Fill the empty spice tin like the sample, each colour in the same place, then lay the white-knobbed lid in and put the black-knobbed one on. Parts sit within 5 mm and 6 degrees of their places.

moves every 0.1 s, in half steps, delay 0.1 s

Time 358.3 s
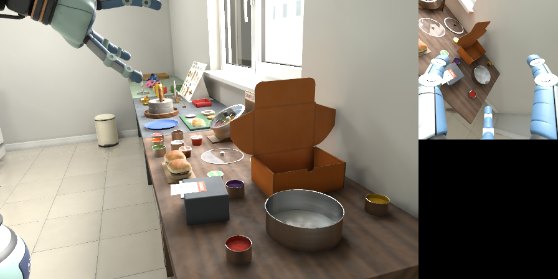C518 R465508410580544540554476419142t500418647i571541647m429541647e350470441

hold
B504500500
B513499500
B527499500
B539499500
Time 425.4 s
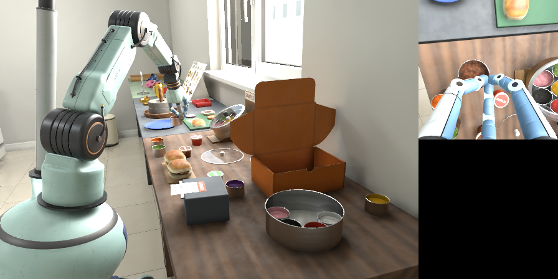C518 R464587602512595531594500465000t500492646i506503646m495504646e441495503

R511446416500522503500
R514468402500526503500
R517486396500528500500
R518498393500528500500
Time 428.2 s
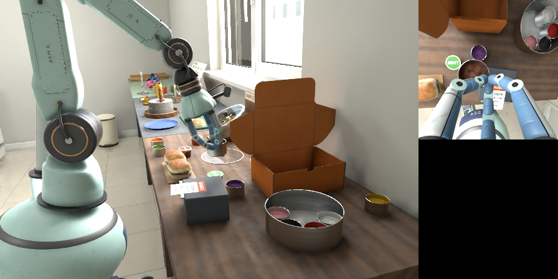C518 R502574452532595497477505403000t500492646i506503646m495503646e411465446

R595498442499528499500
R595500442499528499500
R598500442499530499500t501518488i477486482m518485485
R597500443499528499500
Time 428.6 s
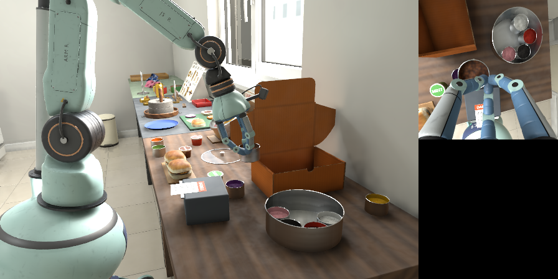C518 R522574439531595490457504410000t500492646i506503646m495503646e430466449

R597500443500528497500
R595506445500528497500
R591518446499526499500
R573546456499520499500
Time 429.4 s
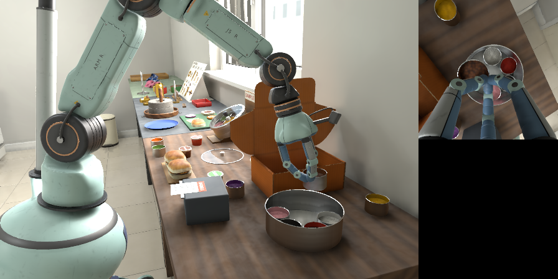C518 R554586420526595481430505429000t500492646i506503646m495503646e465479444

Rt501514493i483489488m511489492
Rt501513493i484489488
Rt501514492
R500502500t501515492
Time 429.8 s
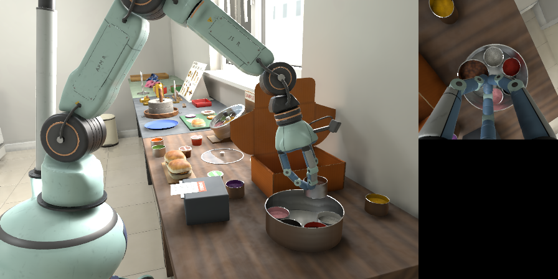C518 R554590420527594481430505429000t500491646i506503646m494503646e467480443

R501512499500500503500
R501524499498500504500
R501530499498500504500
R500530500
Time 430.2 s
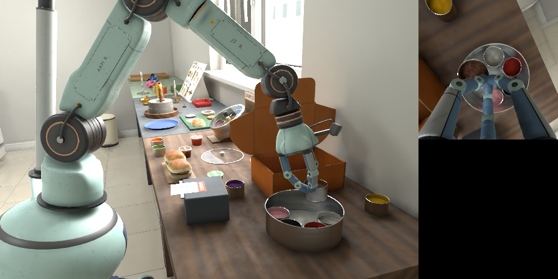C518 R554593419525595480430504429000t500491646i506503646m494503646e469482443

R500532500
R500534500
R500534500
R500536500
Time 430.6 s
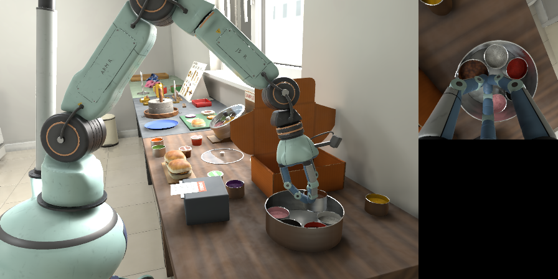C518 R554600419524595480430503429000t500491646i506503646m494503646e472484443

R503528500
R503522500
R503510500i483489487m511490493
hold
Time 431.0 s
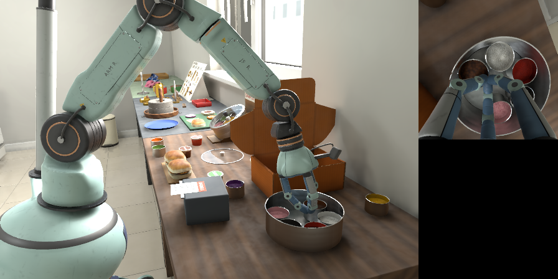C518 R554606420524595480430503429000t500491646i506503646m494503646e476487443

hold
R500502500
R500506500t501511493i487491490m508492494
Rt500504498i495497497m503497498
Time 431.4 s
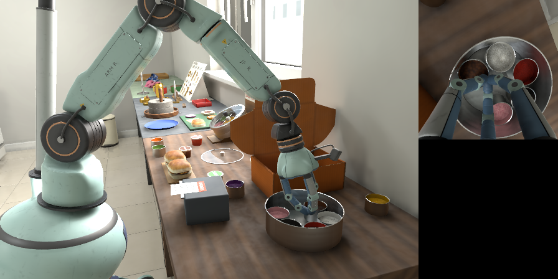C518 R554606420524595480430503429000t500491646i506503646m494503647e476488443

Rt500499500i501500500m499501500
Rt500497500i502502500m497502500
Rt500496500i503502500m496502500
hold
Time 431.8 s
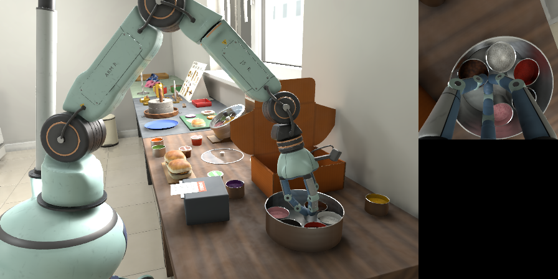C518 R554607420525595480430503429003t500489646i508504646m493504647e476488443

Rt500497501
Rt500497501
Rt500497501
R501496501t500496501
R501488501
R500470500t500500501i501500500m498501500
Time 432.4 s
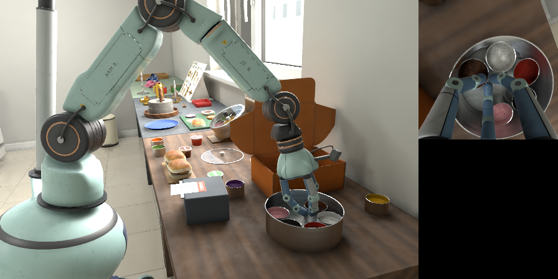C518 R554607420524595480430503429008t500486646i510505646m490506647e476488443

R500450500t500502500i501501500
R496422504
R487408509504498502500i501501500
R466420528512492505500
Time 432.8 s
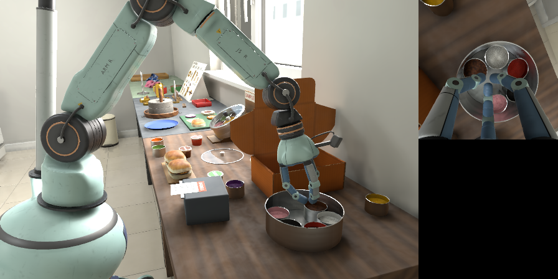C518 R554596420525595480430503429010t500486647i511506646m489506647e470483443

R442444546518486508500
R426470561518482508500
R418492567517480507500
R417502569512480505500
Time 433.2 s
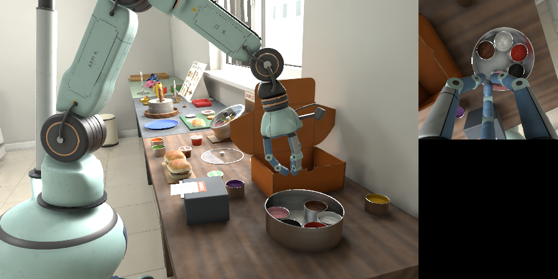C518 R543583429522597492436508423010t500486647i511506646m488507647e457475445

R415502567508482503500t500499500i501501501
R414502569505482503500
R415502570503482503500i501501500
R415502570503482503500
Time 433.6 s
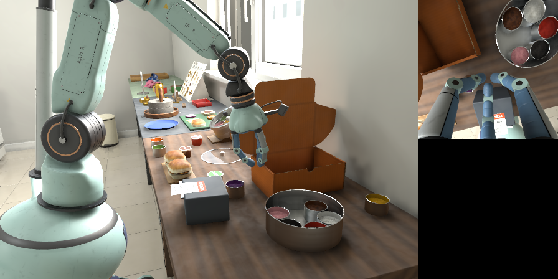C518 R525583444521598501447512416011t500486647i512507647m488507647e442469448

R417502569503482503500m499501500
R417502569501482501500
R417502569501482501500
R418502573503482503500
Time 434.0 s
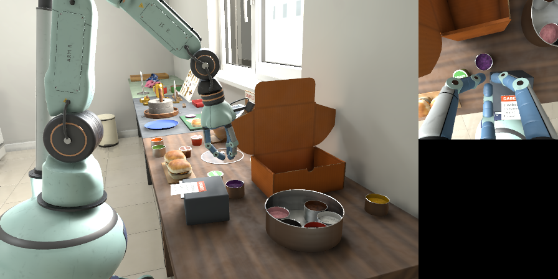C518 R506583459519598504459512410012t500486647i512507646m488507647e427466448

R423500576503482503500i501500500
R427500581503482503500
R430502584503482503500
R434502588503480503500
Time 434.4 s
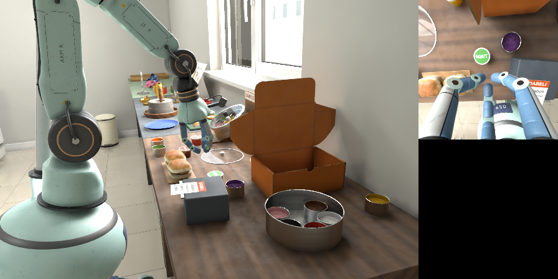C518 R489583475518598508471513405013t500486647i513507646m487507647e418464443

R439500591503480503500t500499500m499500500
R442500594504482504500
R443502596504482504500
R445502597504482504500
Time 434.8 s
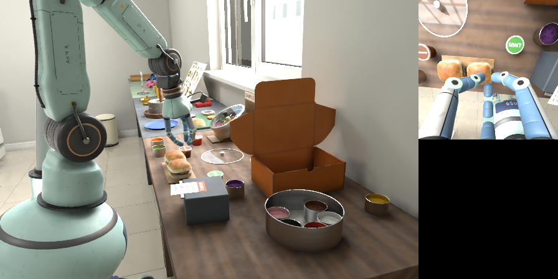C518 R475583494515598511485513402014t500485647i513507646m487507647e420465439

R445502597504482504500t500499500i501501500
R443500599504482504500
R443500599503482503500
R445502597498482504500
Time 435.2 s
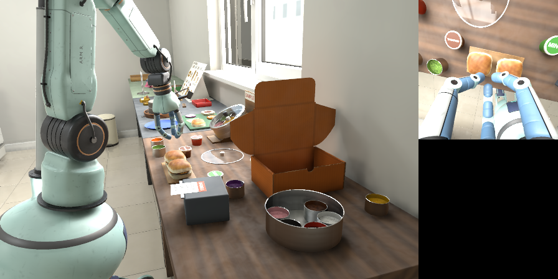C518 R463583515511598514498515401015t500484647i514508646m487507647e428466445

R446502599495480507500m499501499
R445504600487482509500
R448514595482484510500m499501500
R457544575484486509500
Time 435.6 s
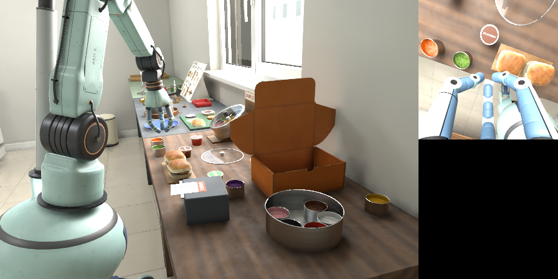C518 R451583536505599510511509401016t500484647i514508646m486508646e433469461

R473570551487490506500
R487568525
R495550507500498503500
R500526500
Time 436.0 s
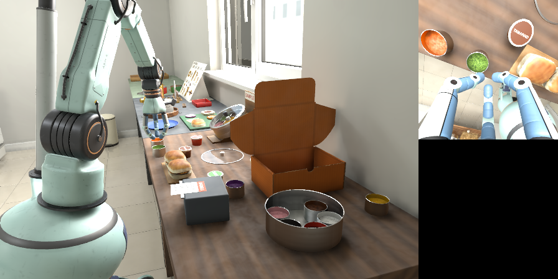C518 R444595547501600499518499402017t500484647i514508646m485508647e436477480

R501508499
hold
hold
R501518499
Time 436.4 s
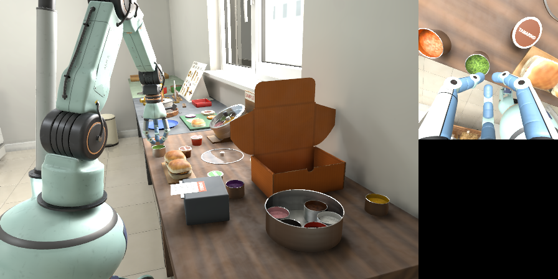C518 R444598547500600500518500402017t500484647i514508646m485508647e437478482

R503538500
R501544501
R500538500
R500522500
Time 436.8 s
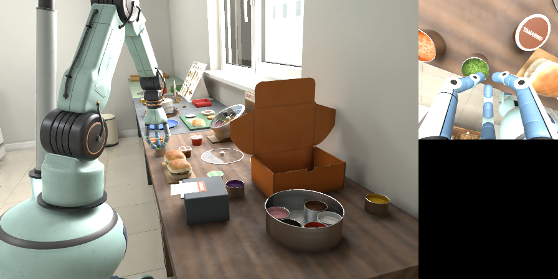C518 R445603547500600500518500402017t500484647i514508646m485508647e438480486

R500506500
hold
Rt500505500i496498500m505497500
hold
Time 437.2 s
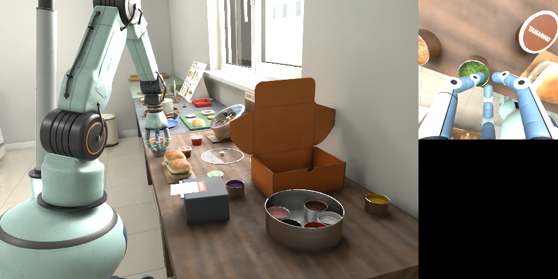C518 R445607547500600500518500402017t500484647i514508646m485508647e438481487

Rt500506500i496497500m505497500
Rt500506500i496497500m505497500
Rt500505500i496497500m505497500
Ri495498500m506497500
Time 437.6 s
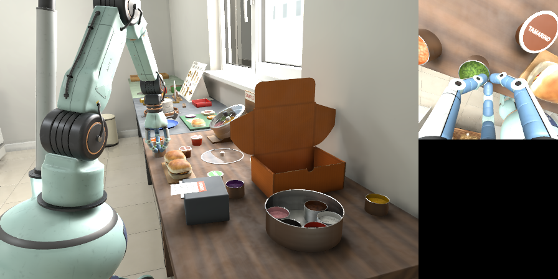C518 R445607547500600500518500402005t500490647i510506647m490505647e438481487

Rt500504497i495497497m506496496
Rt500512493i487492491m514491490
Rt500519489i480487484m521486483
Rt500520488i479487483m521486483
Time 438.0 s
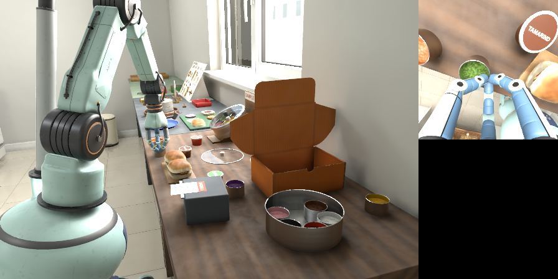C518 R445607547500600500518500402000t500492647i507505646m494504647e438481487

R500496500m520486483
R500476500
R500454500i480486484
R500446500t500514492i486490490m513489490
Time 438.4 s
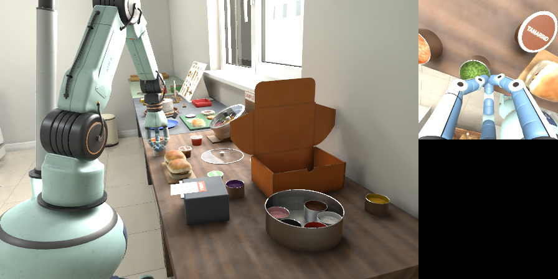C518 R445605547500600500518500402000t500493646i506504645m495504646e438480486

R500452500i486489489m514488489
R500472500t500516490i483488487m516487487
R500492500t500518489i481487485m518486485
Rt500519488i480486484m519485484
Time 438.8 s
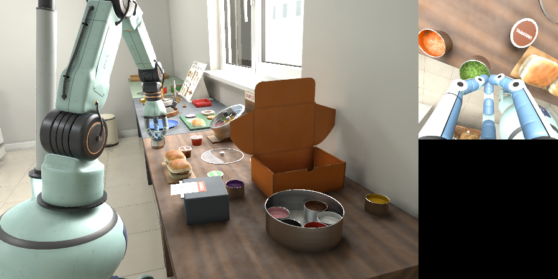C518 R445596547500600500518500402000t500492646i506504646m495504646e437477481

hold
R500496500
R500476500
R502450496
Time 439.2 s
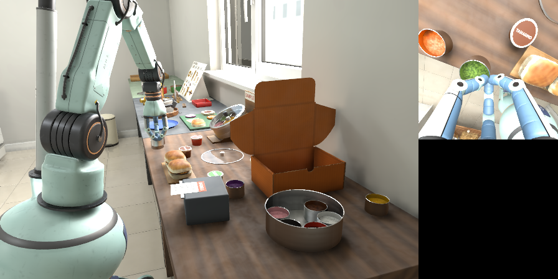C518 R445595547500600500518500402000t500493646i506504645m495504646e436477480

R509426484
R519414467
R532428442i481485484m518484484
R541450420500498500500
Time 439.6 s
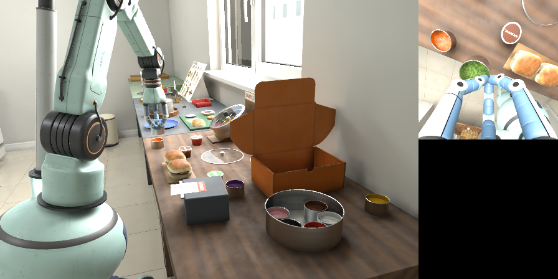C518 R447581543500600501518501402000t500493646i506504645m495504646e435472470

R548474409
R551490404
R554498404500498500500
R554500404
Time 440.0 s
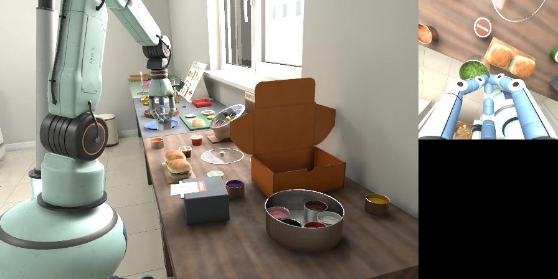C518 R457574525499600501519501402000t500493646i506504645m495504646e432467453

R552502402
R551502404499498499500
R554502401i482485485m517483485
R555500403500498500500
